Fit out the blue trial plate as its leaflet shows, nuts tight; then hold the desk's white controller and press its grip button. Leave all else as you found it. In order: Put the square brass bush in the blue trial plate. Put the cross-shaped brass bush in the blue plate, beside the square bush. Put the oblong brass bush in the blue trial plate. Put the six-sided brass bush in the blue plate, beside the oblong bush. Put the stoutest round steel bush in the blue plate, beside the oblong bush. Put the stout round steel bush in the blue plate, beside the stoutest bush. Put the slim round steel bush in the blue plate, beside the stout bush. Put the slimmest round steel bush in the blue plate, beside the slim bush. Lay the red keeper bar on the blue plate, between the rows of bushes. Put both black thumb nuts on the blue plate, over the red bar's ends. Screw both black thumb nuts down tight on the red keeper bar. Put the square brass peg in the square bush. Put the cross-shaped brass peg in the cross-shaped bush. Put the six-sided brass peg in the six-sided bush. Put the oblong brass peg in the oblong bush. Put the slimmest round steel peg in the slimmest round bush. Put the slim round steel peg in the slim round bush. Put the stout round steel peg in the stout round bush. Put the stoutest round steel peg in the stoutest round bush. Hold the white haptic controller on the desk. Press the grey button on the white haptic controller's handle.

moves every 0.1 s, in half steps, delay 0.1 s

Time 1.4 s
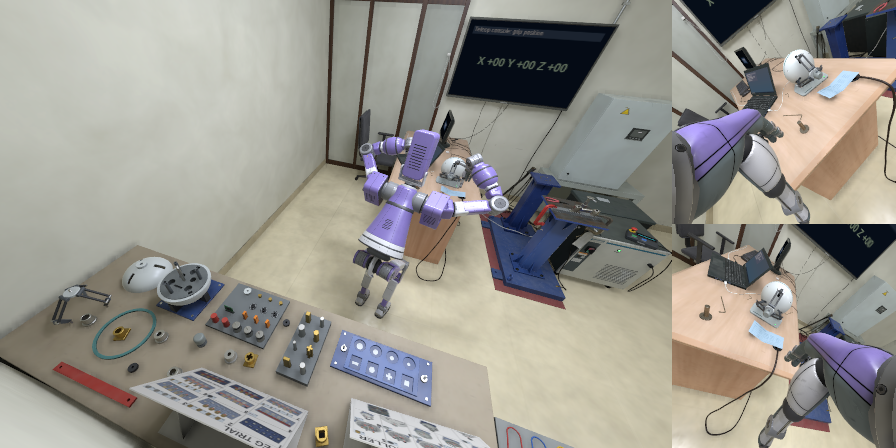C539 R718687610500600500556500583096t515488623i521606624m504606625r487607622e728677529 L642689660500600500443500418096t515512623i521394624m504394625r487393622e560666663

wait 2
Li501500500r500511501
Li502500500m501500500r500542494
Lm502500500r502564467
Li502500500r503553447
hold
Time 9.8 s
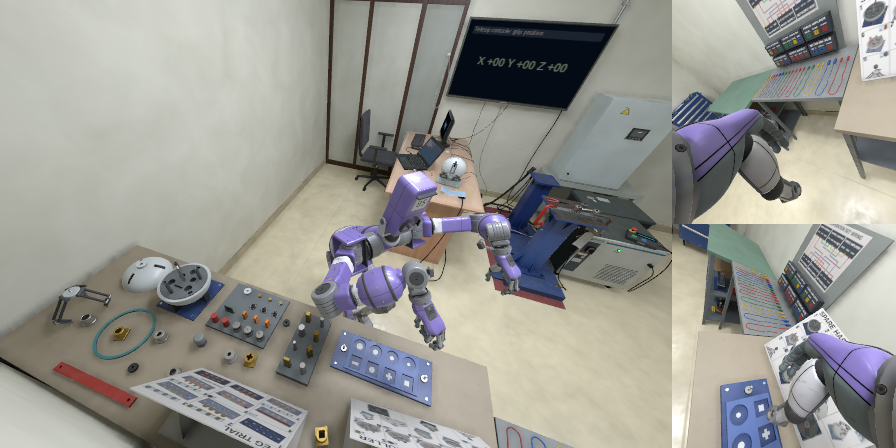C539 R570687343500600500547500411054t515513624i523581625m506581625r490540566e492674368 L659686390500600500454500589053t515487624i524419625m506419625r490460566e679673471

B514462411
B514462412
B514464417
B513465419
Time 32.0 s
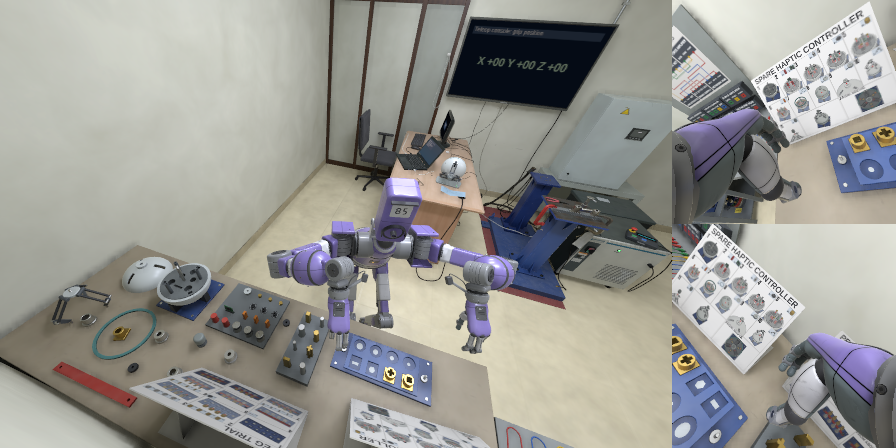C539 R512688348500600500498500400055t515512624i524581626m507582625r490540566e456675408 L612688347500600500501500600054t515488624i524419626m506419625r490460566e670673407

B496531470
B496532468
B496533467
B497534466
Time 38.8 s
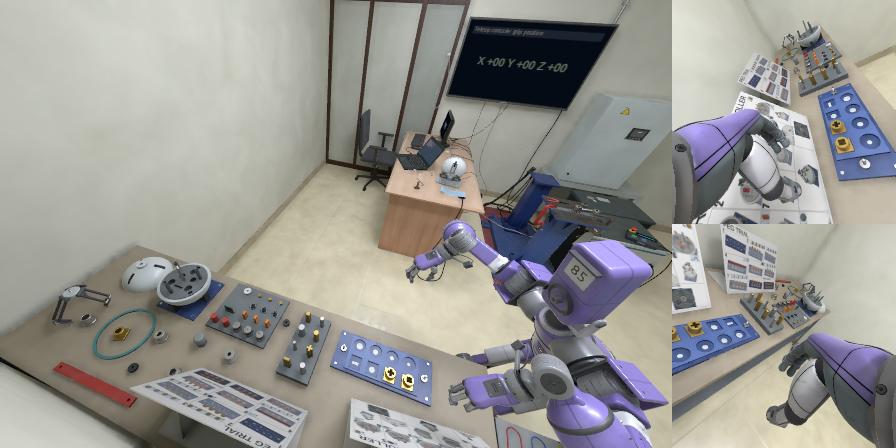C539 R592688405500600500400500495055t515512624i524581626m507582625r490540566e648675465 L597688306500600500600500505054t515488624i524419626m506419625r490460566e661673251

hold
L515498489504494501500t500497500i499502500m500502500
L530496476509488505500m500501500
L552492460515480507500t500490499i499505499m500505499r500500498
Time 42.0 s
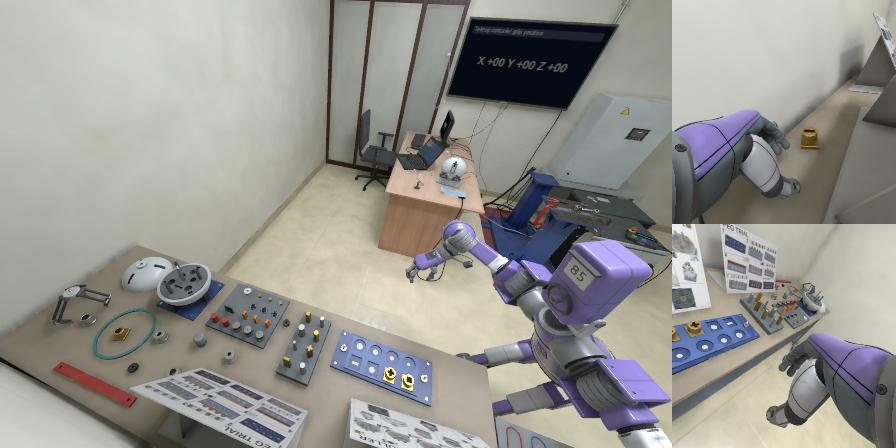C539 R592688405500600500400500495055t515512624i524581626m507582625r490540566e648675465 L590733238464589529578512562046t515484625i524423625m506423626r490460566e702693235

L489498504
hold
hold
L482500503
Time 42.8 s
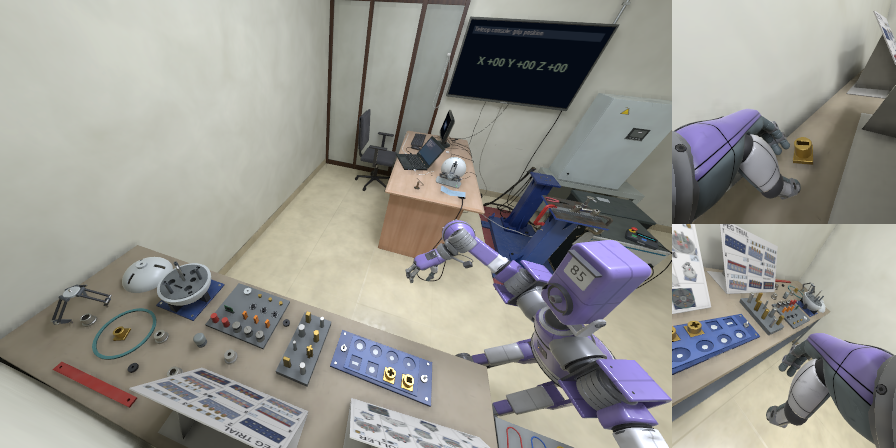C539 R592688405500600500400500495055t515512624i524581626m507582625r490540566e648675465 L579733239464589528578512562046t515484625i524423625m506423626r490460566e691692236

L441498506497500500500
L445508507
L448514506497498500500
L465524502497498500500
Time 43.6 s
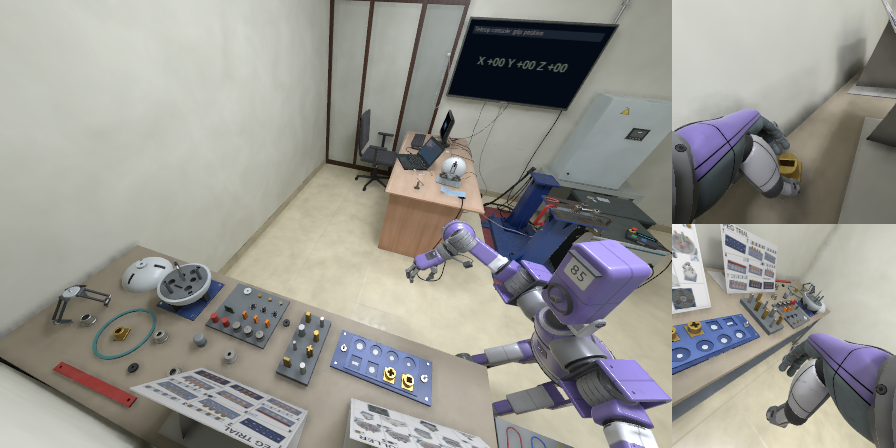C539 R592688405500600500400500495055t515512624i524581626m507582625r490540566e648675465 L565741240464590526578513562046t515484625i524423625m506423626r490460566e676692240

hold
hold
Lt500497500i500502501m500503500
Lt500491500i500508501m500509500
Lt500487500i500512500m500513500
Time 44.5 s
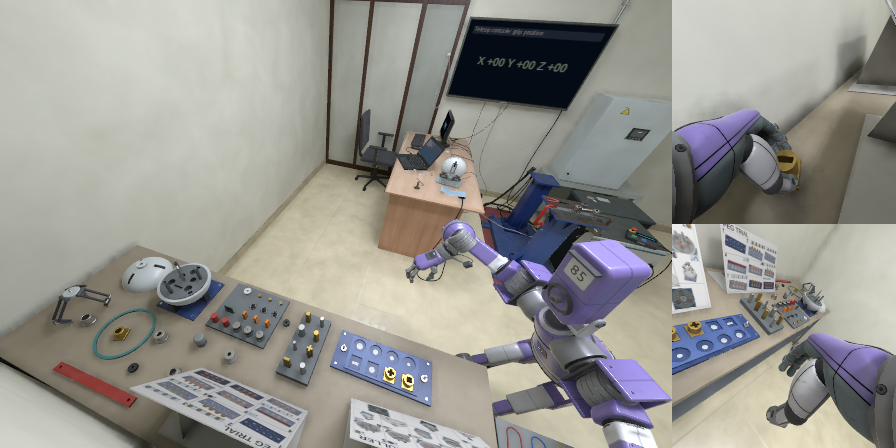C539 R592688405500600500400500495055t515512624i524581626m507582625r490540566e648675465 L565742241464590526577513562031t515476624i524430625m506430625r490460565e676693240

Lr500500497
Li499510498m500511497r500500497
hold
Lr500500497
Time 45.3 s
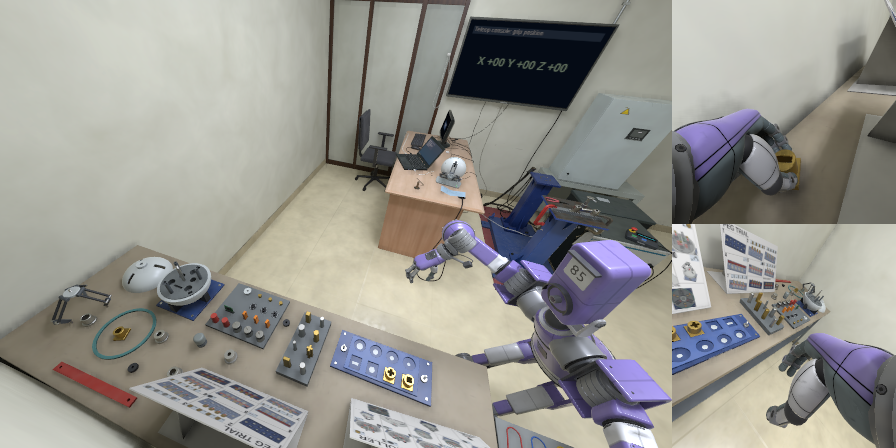C539 R592688405500600500400500495055t515512624i524581626m507582625r490540566e648675465 L566739241464590526577513562029t515475624i524432625m506431625r490459558e678692240

L555464496
L574478492503500500500r500499499
L590488489
L597496487503502500500
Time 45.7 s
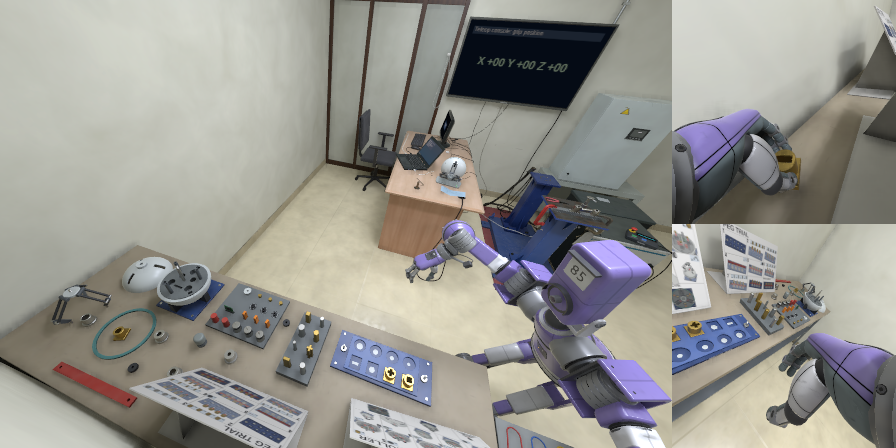C539 R592688405500600500400500495055t515512624i524581626m507582625r490540566e648675465 L581734239464589527577513562029t515475624i524432625m506430625r490458556e693692236

L598496488502502501500
L597494490503502503500
Re500498500 L594492493e597516505
L595478501504502498500e592518511
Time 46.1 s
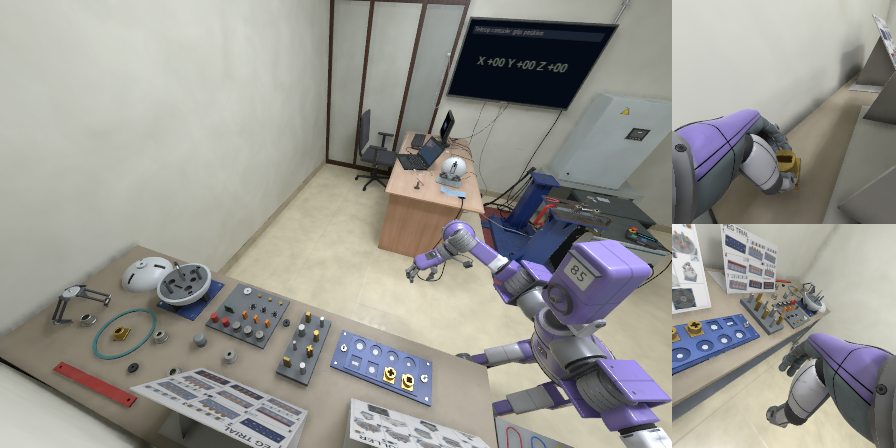C539 R592688405500600500400500495055t515512624i524581626m507582625r490540566e648675465 L603732237463588528578513562029t515475624i524432625m506430625r490458556e713694235

L591460516e582518514
L582438529504502495500e568514515
L575424538504504495500
L571412546504504495500
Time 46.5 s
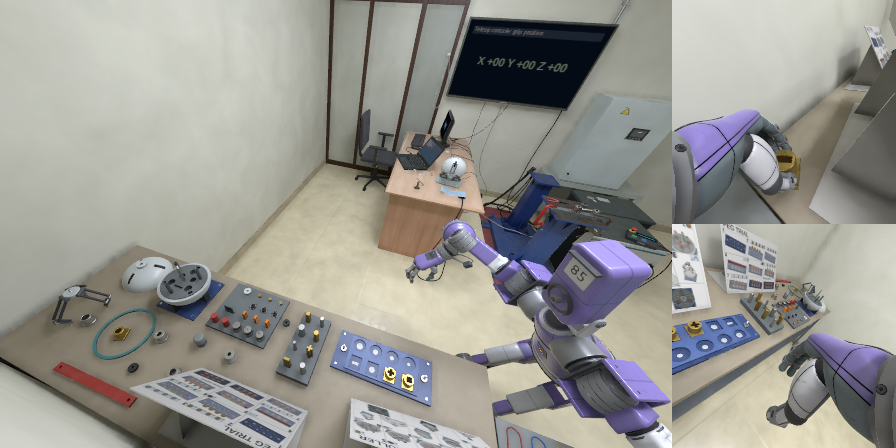C539 R592688405500600500400500495055t515512624i524581626m507582625r490540566e649675465 L617722242465589530578511561029t515475624i524432625m506430625r490458556e728698238

L571412549504504495500
L570412550504504495500
L566414549502504494500e506508502
L559414554502504494500
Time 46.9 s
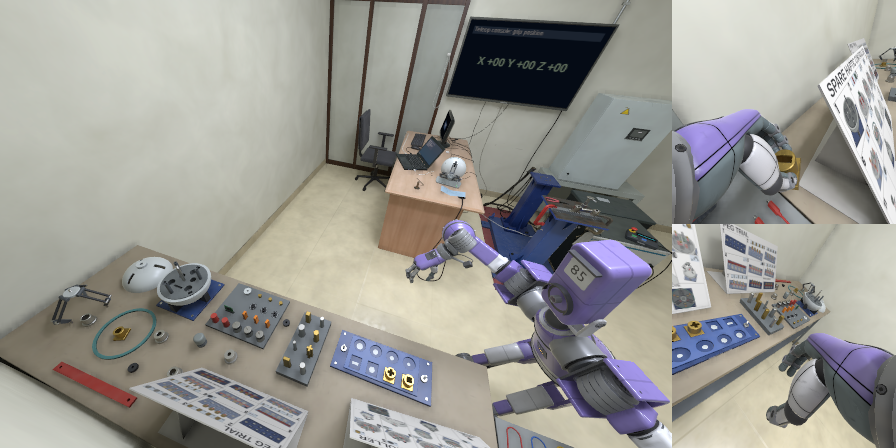C539 R592688405500600500400500495055t515512624i524581626m507582625r490540566e649675465 L632705251468589532580507560029t515475624i524432625m506430625r490458556e734699240

L550412562504504495500
L528418575
L506424590500504497500
L474440598494510495500
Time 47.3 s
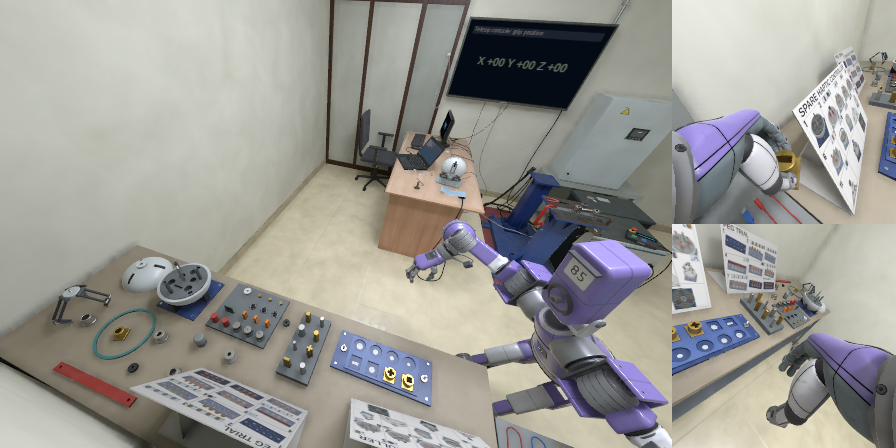C539 R592688405500600500400500495055t515512624i524581626m507582625r490540566e649675465 L639688266470589533581506559029t515475624i524432625m506430625r490458556e725695237

L448458594489516491500
L428480583485524490500
L420496571479530491500t503480494i498510497r500499500
L416506563476532488500e386462515
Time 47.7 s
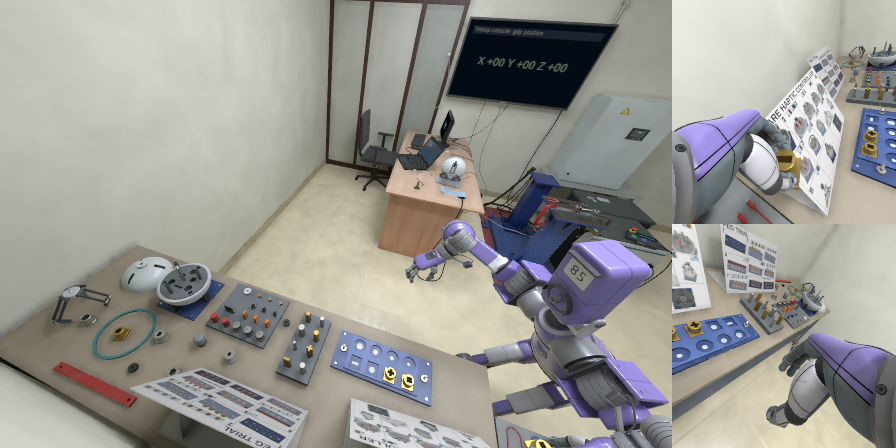C539 R592688405500600500400500495055t515512624i524581626m507582625r490540566e648675465 L626684283480594527589506545029t515475624i524432625m506430625r490458556e698685235

L416510560475532490500
L417510559475532490500
L419512560478532489500
L420508559478530489500
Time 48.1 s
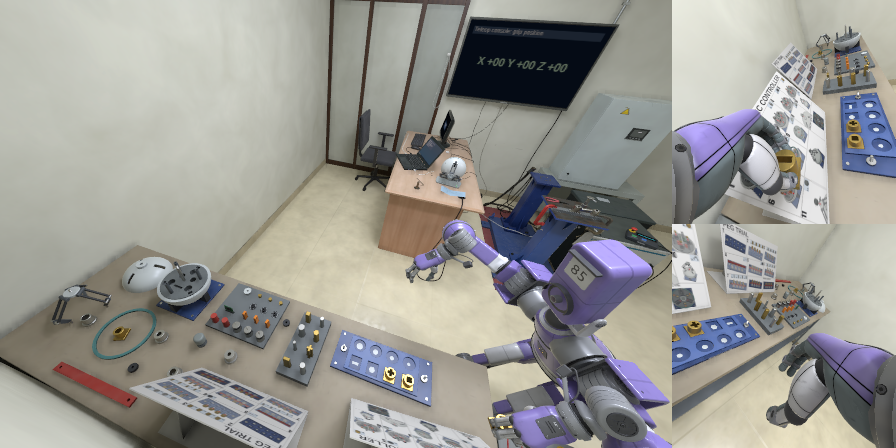C539 R592688405500600500400500495055t515512624i524581626m507582625r490540566e649675465 L610686295493599513597504523029t516475624i524432625m506431625r490457556e676679242

L427508554478526492500
L444506542484520494500
L461504528488516495500
L481502513
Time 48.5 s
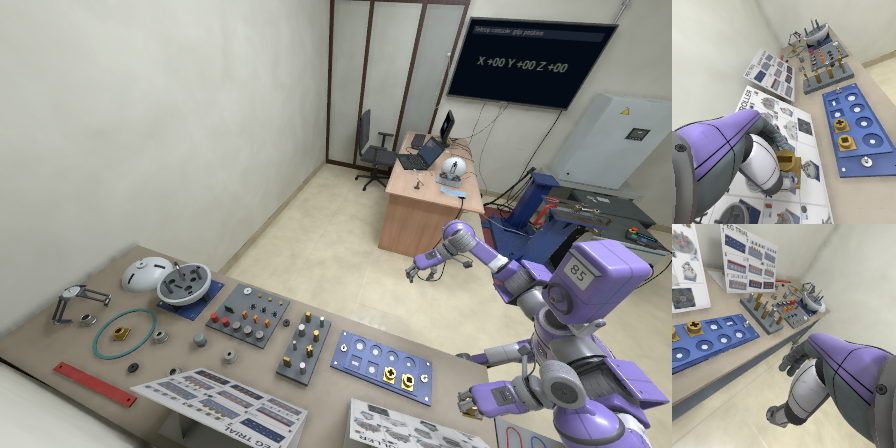C539 R592688405500600500400500495055t515512624i524581626m507582625r490540566e649675465 L598688303500600501600500507029t516475624i524432625m506431625r490457556e661676250

hold
hold
Lt500480494
hold
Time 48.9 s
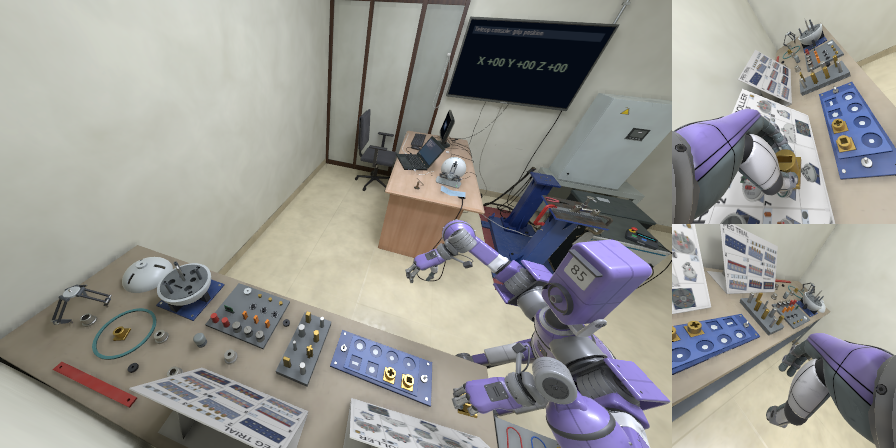C539 R592688405500600500400500495055t515512624i524581626m507582625r490540566e649675465 L597688304500600501600500506029t516475624i524432625m506431625r490457556e661676251

hold
B500498501
B501497502
B501495504
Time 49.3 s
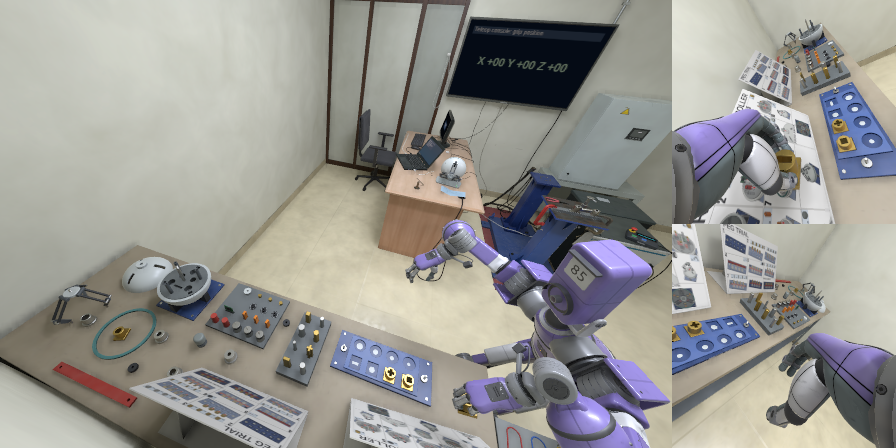C539 R592688405500600500400500495055t515512624i524581626m507582625r490540566e648675466 L597688304500600501600500507029t515475624i524432625m506431625r490457556e661676251

B501495505
B501493505
B502492506
B502491507
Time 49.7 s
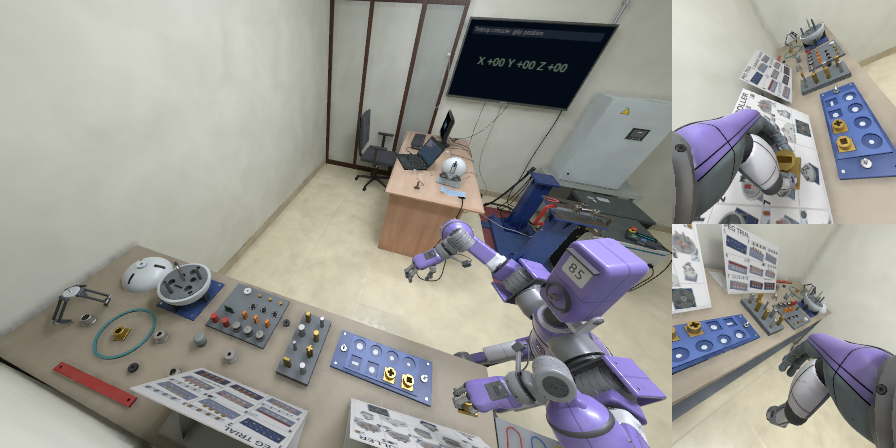C539 R590688406500600500400500493055t515512624i524581626m507582625r490540566e646675467 L598688305500600501600500508029t515475624i524432625m506431625r490457556e662676253

B502490508
B502488509
B503487510
B503486511
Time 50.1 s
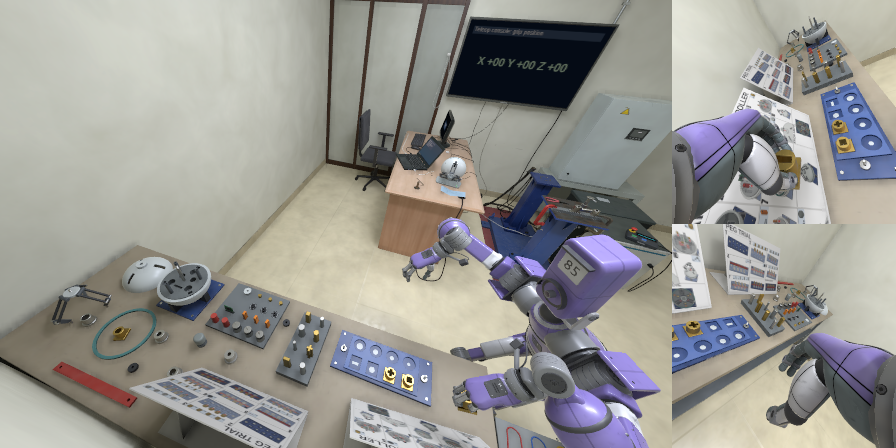C539 R588688407500600500400500491055t515512624i524581626m507582625r490540566e642675470 L598688306500600501599500511029t515475624i524432625m506431625r490457556e663676256

B504485512
B504483513
B504482514
B504482514
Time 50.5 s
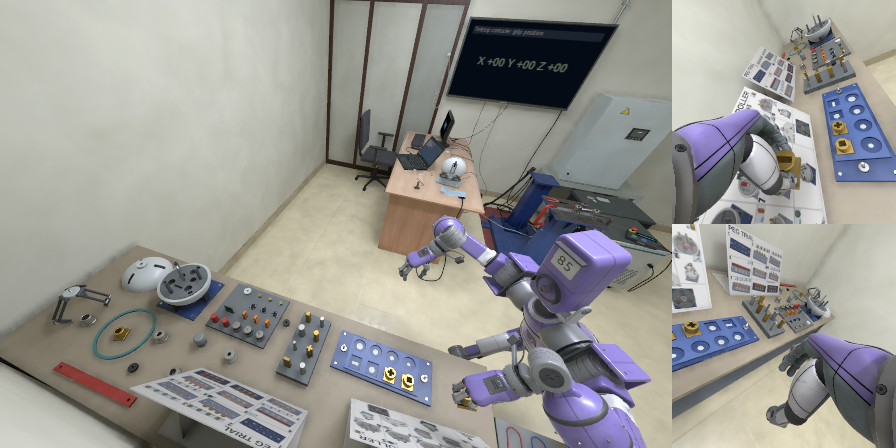C539 R584688409500600500401500487055t515512624i524581626m507582625r490540566e636675473 L598688308500600501599500515029t515475624i524432625m506431625r490457556e665676260

B504480516
B504479516
B505478517
B505477518
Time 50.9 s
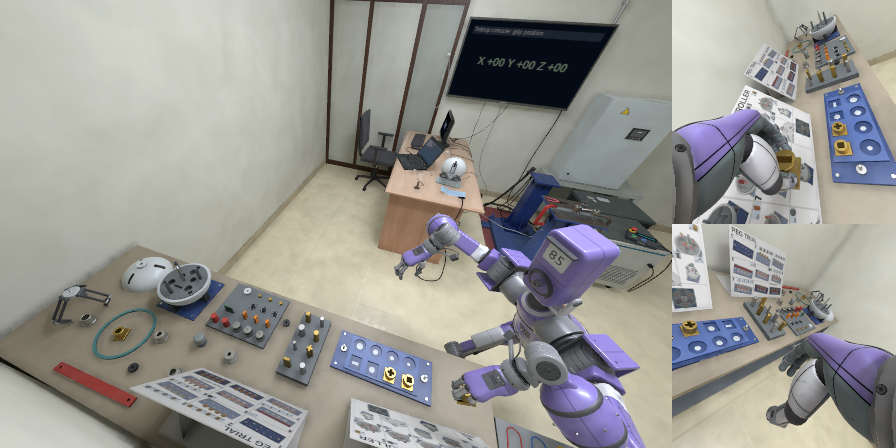C539 R580688411500600500402500482055t515512624i524581626m507582625r490540566e629675477 L598688311500600501598500519029t515475624i524432625m506431625r490457556e668676266

B505476519
B506475520
B506474520
B506473521
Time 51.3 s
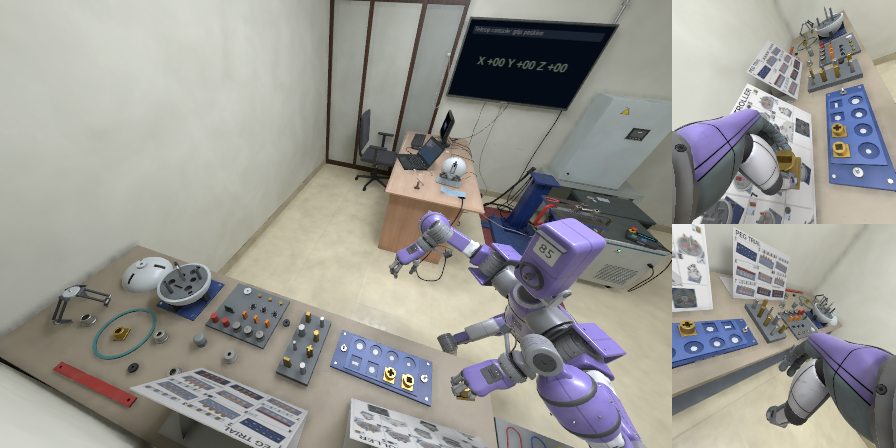C539 R575688412500600500403500477055t515512624i524581626m507582625r490540566e620675481 L599688313500600501597500524029t515475624i524432625m506431625r490457556e670676273

B506472522
B507471523
B507470523
B507469524
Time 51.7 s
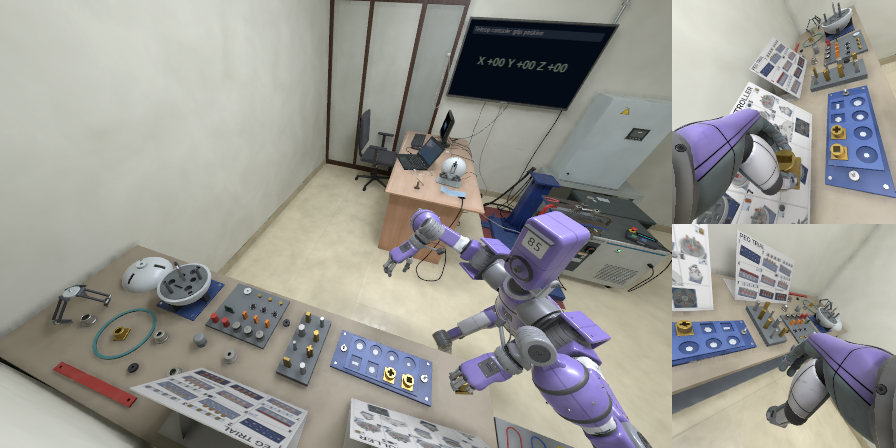C539 R568688414500600500404500471055t515512624i524581626m507582625r490540566e609675486 L599688317500600501595500530029t515475624i524432625m506431625r490457556e673676281

B507468525
B507468526
B508466527
B508466527
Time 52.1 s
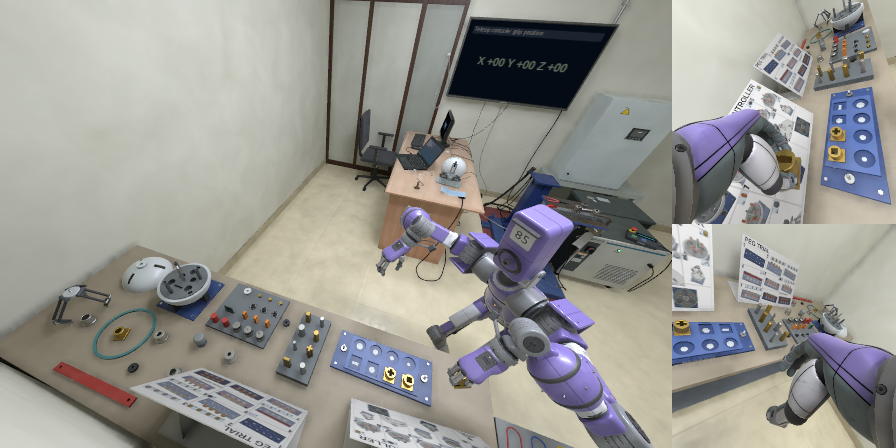C539 R561688415500600500407500464055t515512624i524581626m507582625r490540566e596675490 L598688321500600501593500537029t515475624i524432625m506431625r490457556e675676290

B508465527
B508464528
B509463529
B509462530
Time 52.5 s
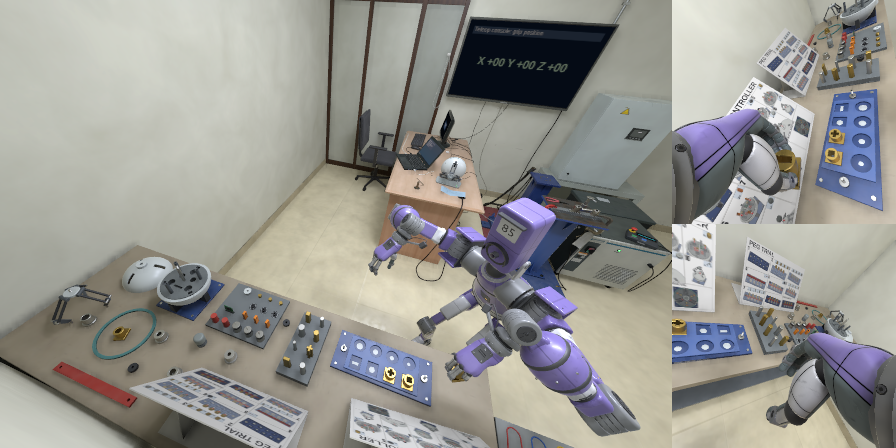C539 R553688416500600500410500457055t515512624i524581626m507582625r490540566e582675493 L598688325500600501590500545029t515475624i524432625m506431625r490457556e677676301

B509462530
B509462530
B509461530
Lt500481495m500510497 B509461530
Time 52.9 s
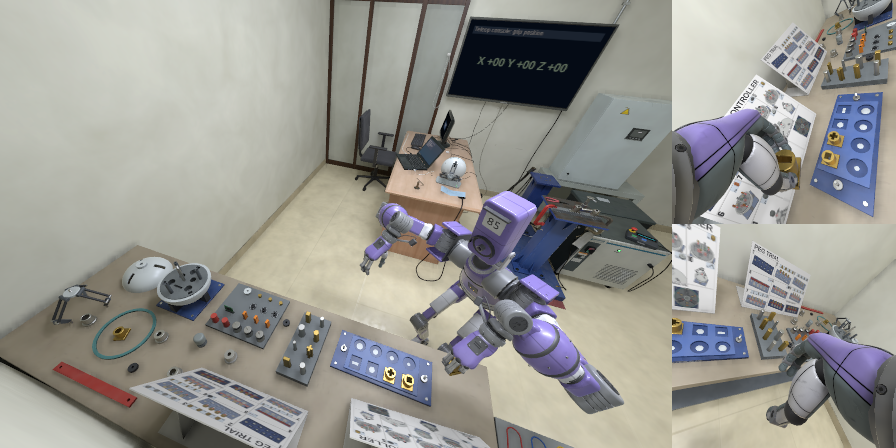C539 R544688416500600500414500449055t515512624i524581626m507582625r490540566e567675496 L597688329500600501585500552029t515475624i524432625m506431625r490457556e677676312

B509459532
B509459532
B510459532
B510459533
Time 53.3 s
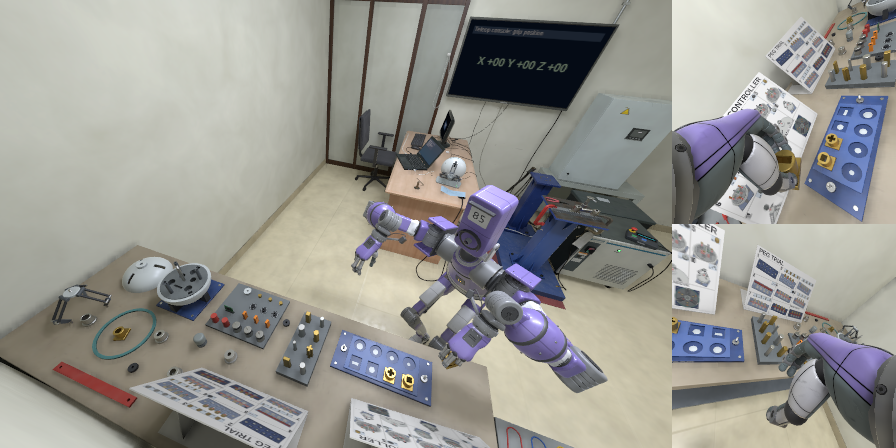C539 R535688416500600500419500442055t515512624i524581626m507582625r490540566e550675497 L595688334500600501580500560029t514475624i524432625m506431625r490457556e677676324

B510459533
B510457534
B510457533
B510457533
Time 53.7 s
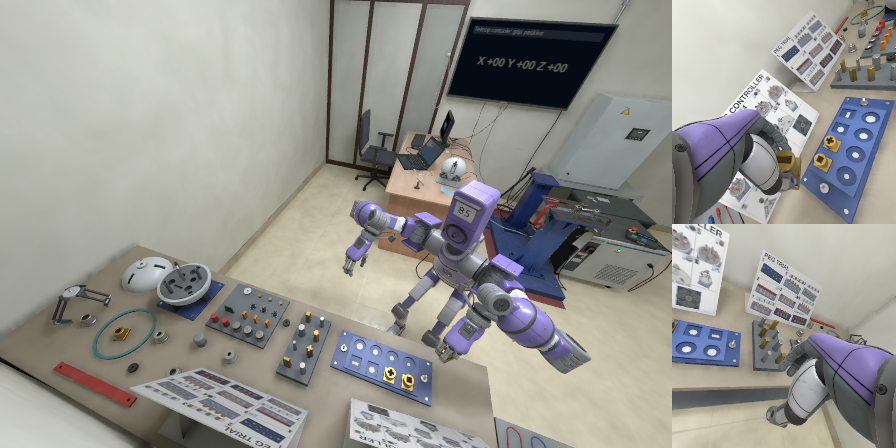C539 R526688415500600500425500434055t515512624i524581626m507582625r490540566e533675497 L593688339500600501574500567029t514475624i524432625m506431625r490457556e676676337

B510457533
L501498498 B510456535
B510457534
B511456535
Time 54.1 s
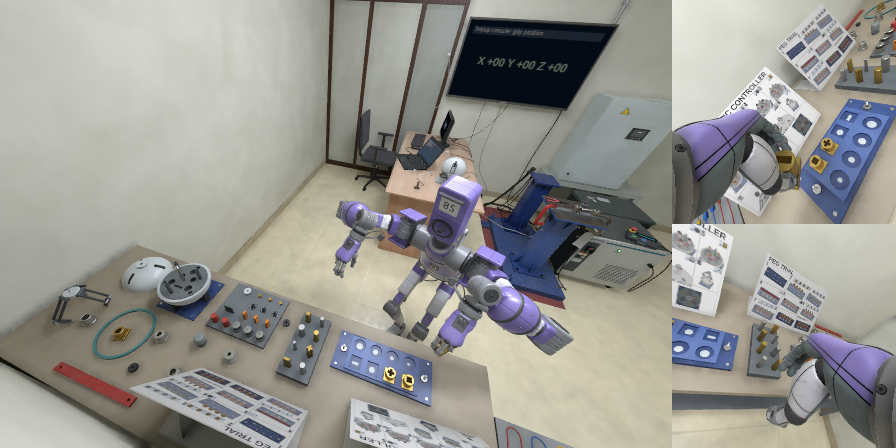C539 R516688412500600500432500427055t515512624i524581626m507582625r490540566e515675495 L591688343500600501567500574029t514475624i524432625m506431625r490457556e673676349

B511456534
B510457534
B510457534
Lt502480495 B510456535
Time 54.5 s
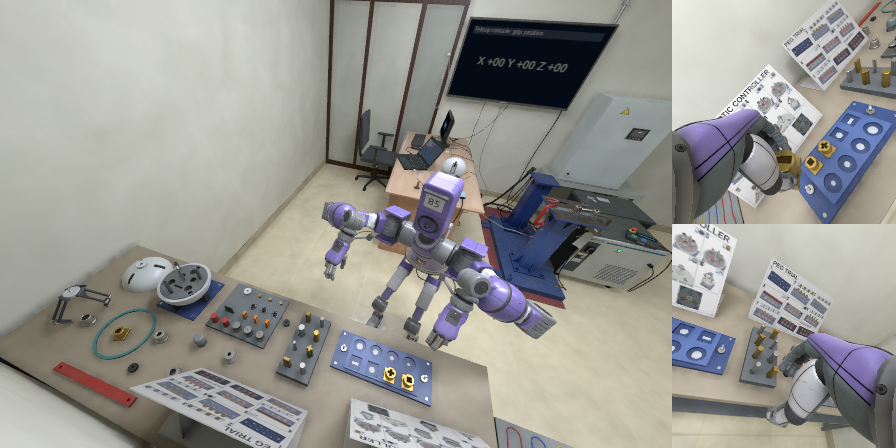C539 R507688409500600500439500421055t515512624i524581626m507582625r490540566e498675491 L588688347500600501560500580029t514475624i524432625m506431625r490457556e669676361

B510456535
B511456534
B511456534
B511455535
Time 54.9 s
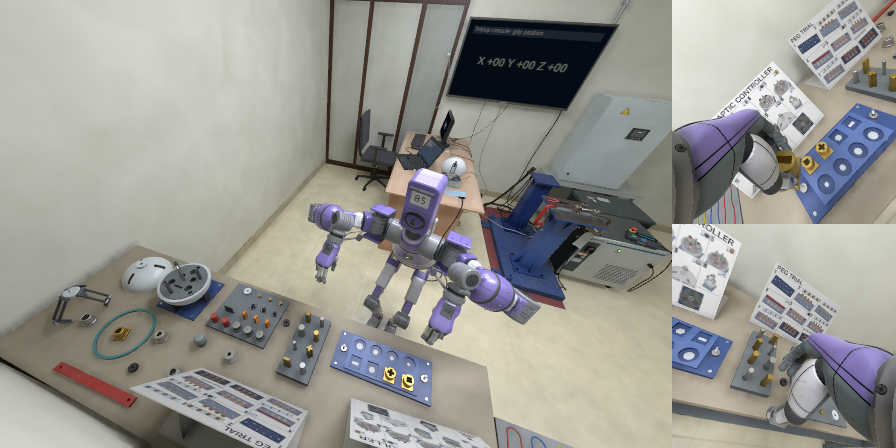C539 R498688405500600500447500415055t515512624i524581626m507582625r490540566e481675485 L584688351499600501552500586029t515475624i524432625m506431625r490457556e664676373

B510456535
B510456535
B510457533
B510457534
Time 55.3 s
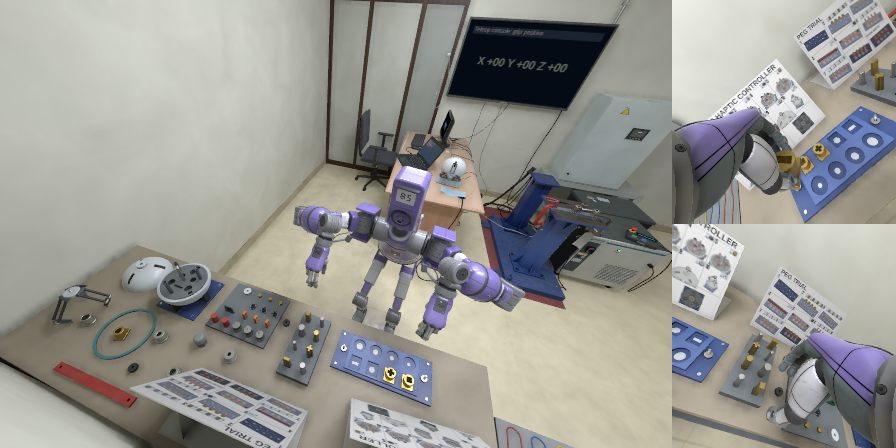C539 R489688400500600500456500410055t515512624i524581626m507582625r490540566e464675478 L581688355499600500543500590029t515475624i524432625m506431625r490457556e657676385

B510457534
B510457534
B510458532
B510458532
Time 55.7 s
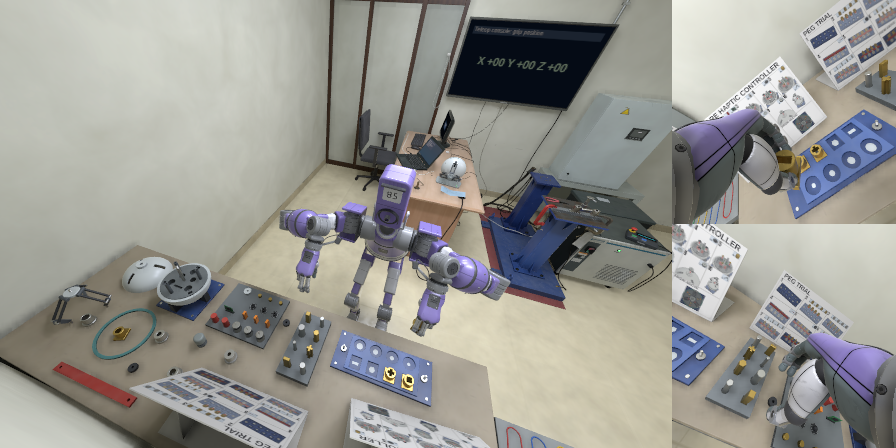C539 R481688394500600500464500407055t515512624i524581626m507582625r490540566e449675470 L577688358499600500534500594029t515475624i524432625m506431625r490457556e650676395

B510458533
B509459532
B509460532
B509461531
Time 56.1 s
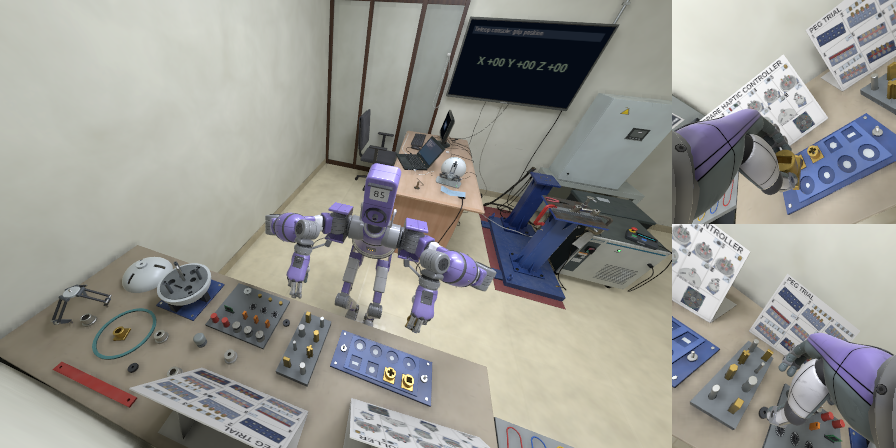C539 R474688388500600500473500404055t515512624i524581626m507582625r490540566e435675461 L572688361499600500526500597029t515475624i524432625m506431625r490457556e642676404

B510461531
B509461530
B509462530
B509462529
